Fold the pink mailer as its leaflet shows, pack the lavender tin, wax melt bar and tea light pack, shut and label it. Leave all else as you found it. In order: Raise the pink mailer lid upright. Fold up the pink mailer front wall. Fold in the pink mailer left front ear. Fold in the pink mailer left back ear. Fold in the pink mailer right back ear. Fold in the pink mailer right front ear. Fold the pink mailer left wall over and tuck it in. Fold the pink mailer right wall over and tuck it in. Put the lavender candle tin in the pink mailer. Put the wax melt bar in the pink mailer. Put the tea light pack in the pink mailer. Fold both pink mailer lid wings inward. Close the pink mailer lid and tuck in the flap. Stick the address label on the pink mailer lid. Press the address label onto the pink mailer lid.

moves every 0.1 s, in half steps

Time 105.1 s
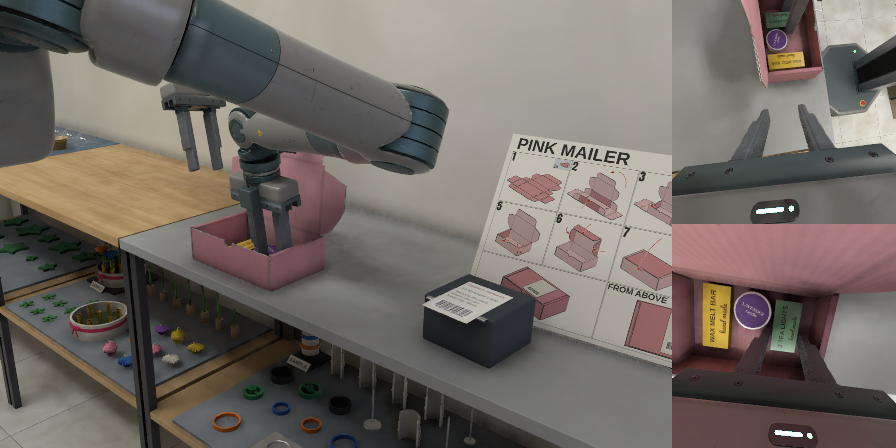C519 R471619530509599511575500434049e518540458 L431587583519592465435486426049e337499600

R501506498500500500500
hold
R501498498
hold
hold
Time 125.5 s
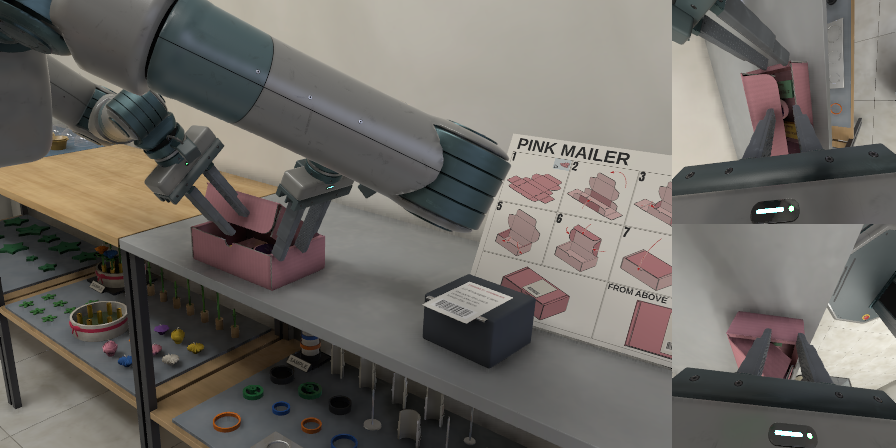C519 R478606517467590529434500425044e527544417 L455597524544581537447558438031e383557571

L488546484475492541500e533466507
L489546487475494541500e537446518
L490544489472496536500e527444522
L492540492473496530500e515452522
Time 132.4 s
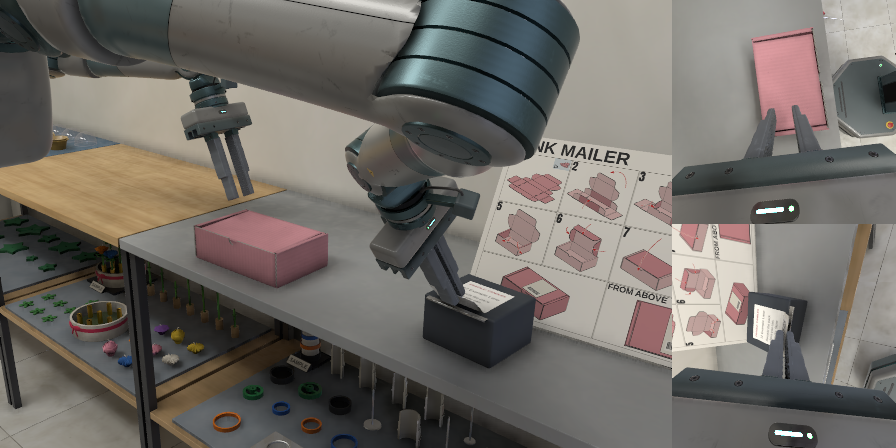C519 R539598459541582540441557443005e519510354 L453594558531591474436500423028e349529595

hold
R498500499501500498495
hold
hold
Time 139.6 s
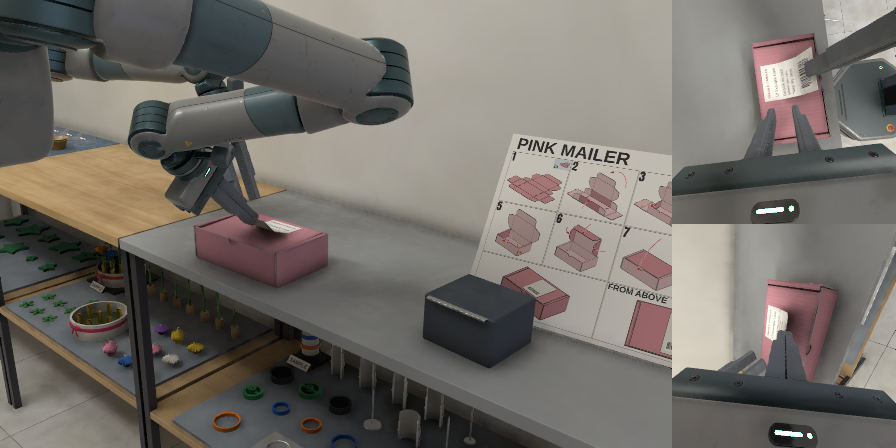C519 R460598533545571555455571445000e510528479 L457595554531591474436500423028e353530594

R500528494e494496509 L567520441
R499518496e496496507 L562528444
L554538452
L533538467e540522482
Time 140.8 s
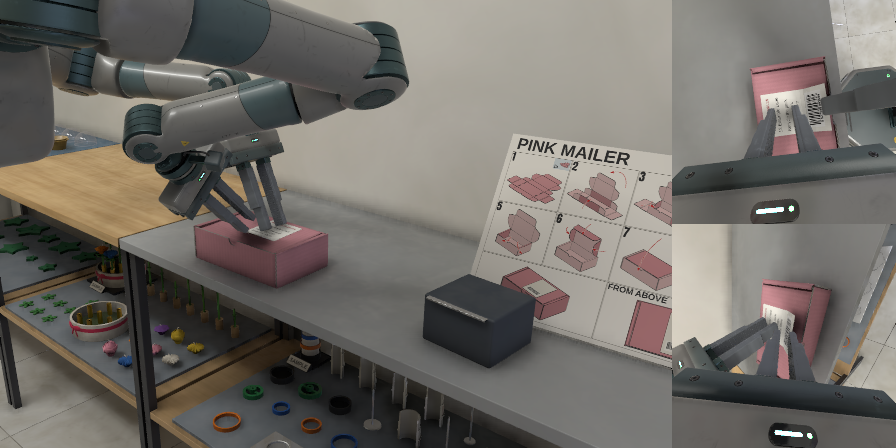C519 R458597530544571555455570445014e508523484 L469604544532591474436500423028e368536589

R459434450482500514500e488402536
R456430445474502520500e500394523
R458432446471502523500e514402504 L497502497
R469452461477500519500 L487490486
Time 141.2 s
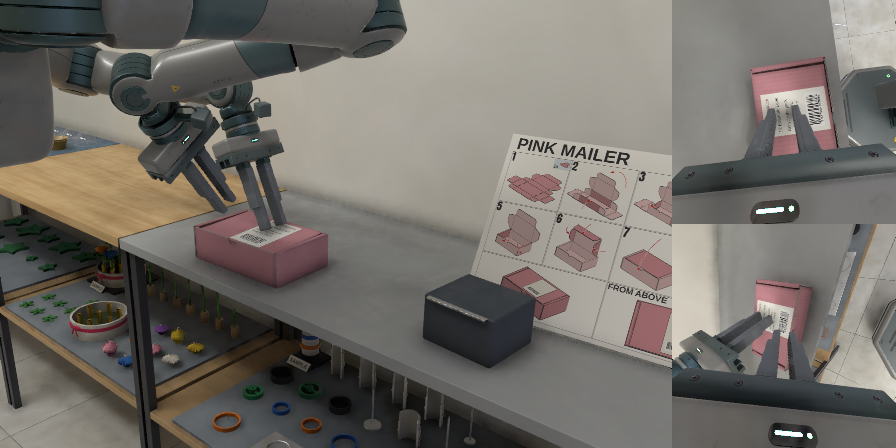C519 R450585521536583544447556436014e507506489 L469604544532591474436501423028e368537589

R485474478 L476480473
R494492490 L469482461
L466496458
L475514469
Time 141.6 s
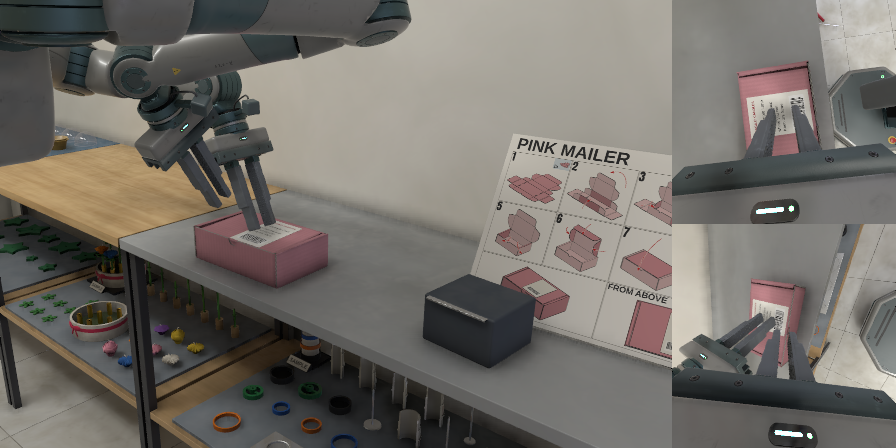C519 R449583519533585540446552434014e508502488 L464602537531591474436500423028e366536589

L486520484
L497516495
L499508498
hold
hold
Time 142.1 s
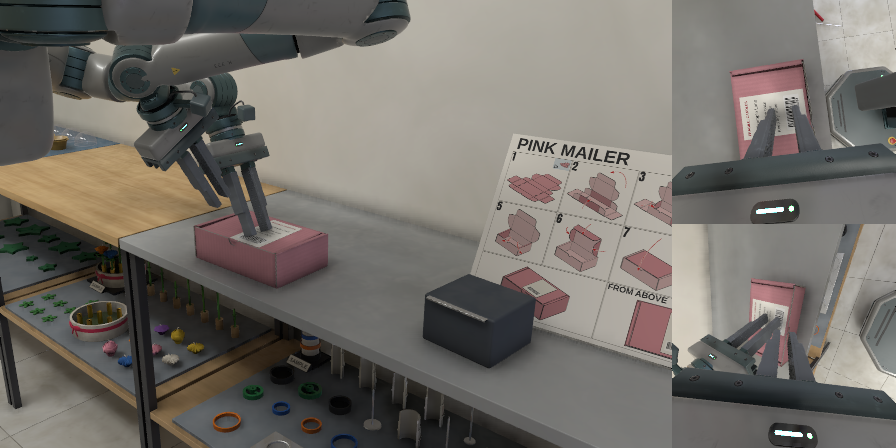C519 R449583519533585540446552434014e508502488 L463604536532591474436501423028e365538589

hold
hold
R501500498
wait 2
R500500500500500500512 L493480502
R500498500500500500525 L485456511
R501498498 L466434528
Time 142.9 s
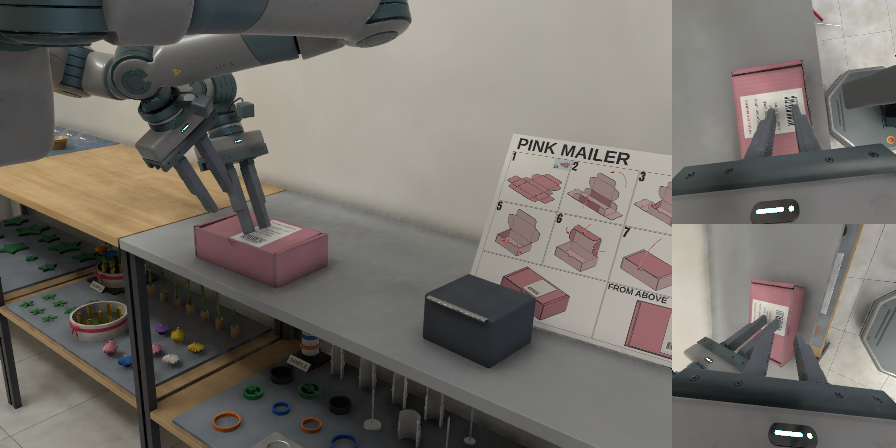C519 R450584520533585540446552434039e508503488 L462602537531591474436500423028e364537590

R499498498500500500512 L443432545498500499513
L430434556
R499498498500500500513 L425438559500500500511
L427438557
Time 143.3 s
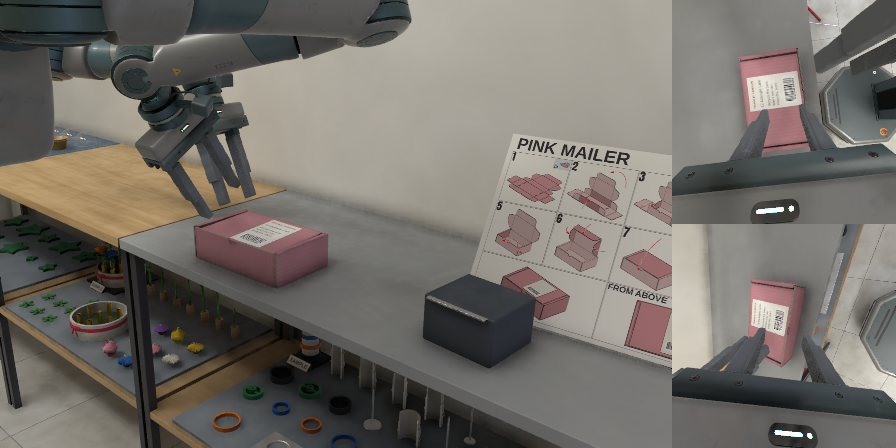C519 R449584520533585540446552434064e508503488 L451590546532591474436500423052e351529595

L432442555499500502512e423450519
L453460537
L477478517
hold
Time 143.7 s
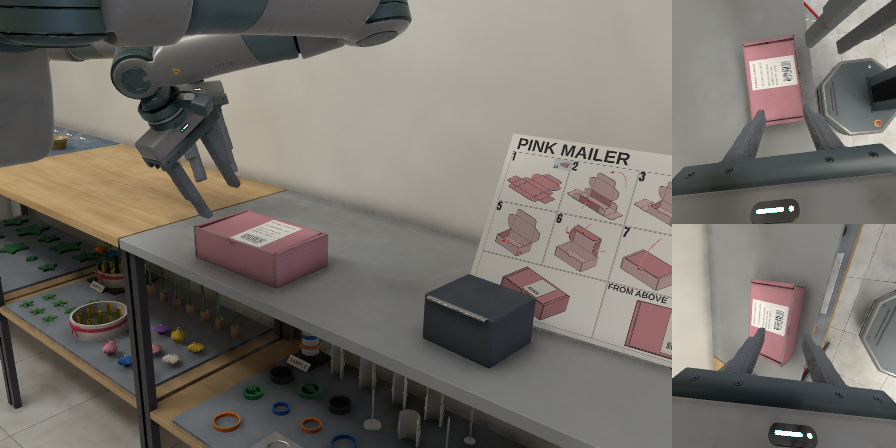C519 R449584520533585540446552434064e508503488 L442582554531591474436500423064e340522597

hold
hold
hold
L499498498
hold
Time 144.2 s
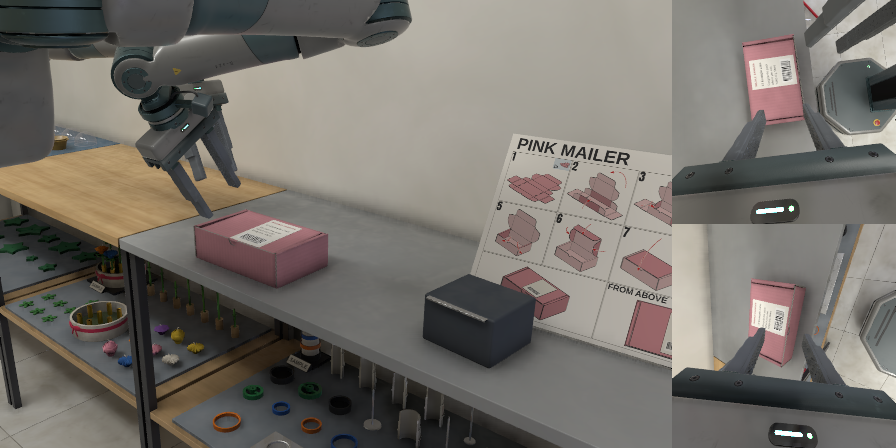C519 R450584520533585540446552434064e508503488 L442582554531591474436499423064e340522597

hold
L501498496
R499498496
L502498494
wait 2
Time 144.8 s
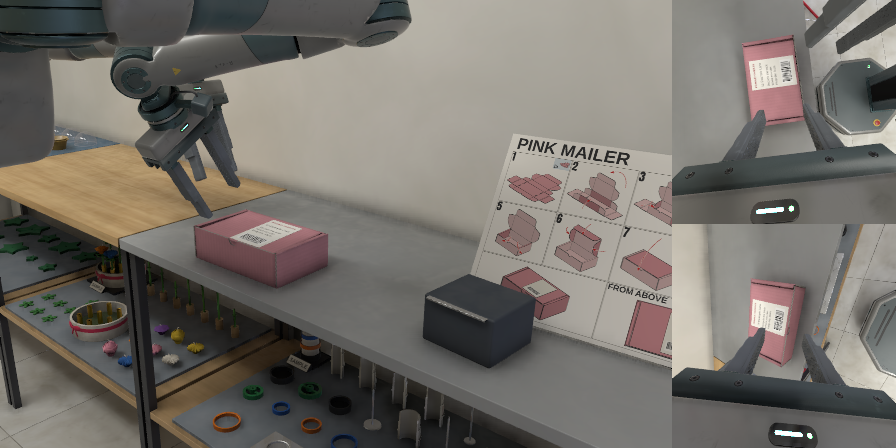C519 R449583519533585540446552434064e508503488 L442582554531591474436499423064e340522597

hold
hold
hold
hold
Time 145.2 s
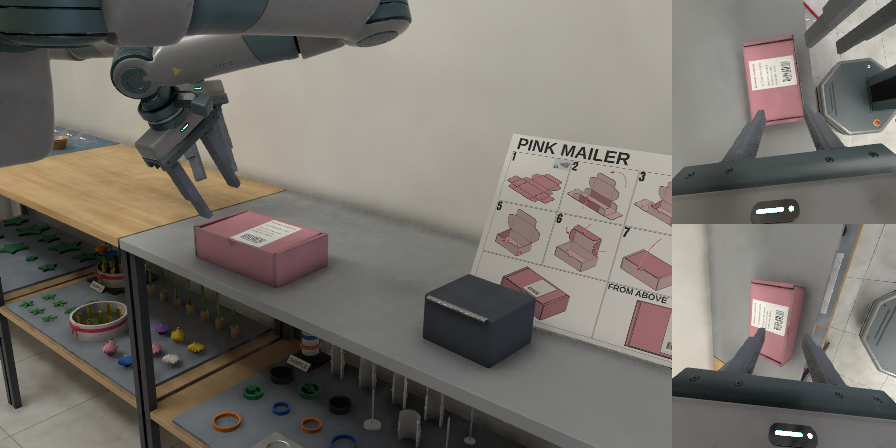C519 R449583519533585540446552434064e508503488 L442582554531591474436499423064e340522597

hold
hold
hold
hold
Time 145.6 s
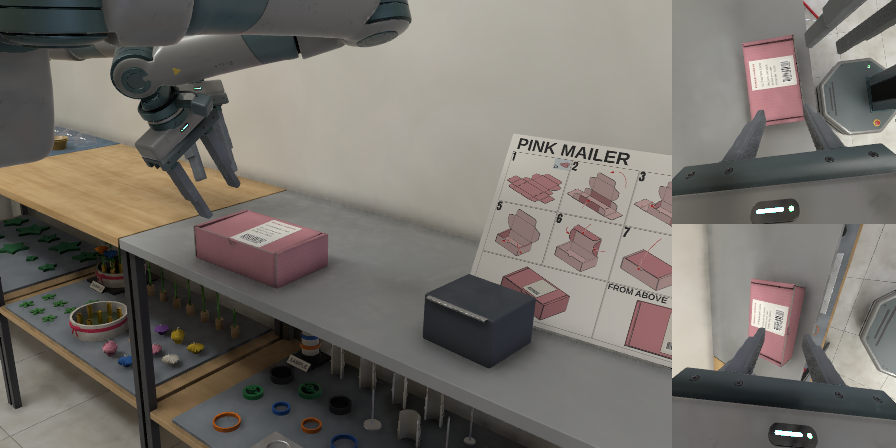C519 R449583519533585540446552434064e508503488 L442582554531591474436499423064e340522597

done
